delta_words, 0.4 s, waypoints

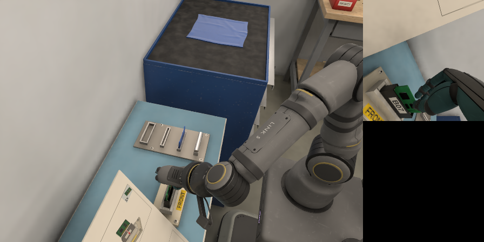R -6 570 338, 0 91 42, -95 -13 30, 4, tips 12 30 105, 18 45 106, 3 48 105. Camera 662, 3 72 69, 100 -4 0

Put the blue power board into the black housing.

R right 25 down 6 away 149 tipnear 1 ccw 1 tipright 4 open 27t500487500i499516500m500514500
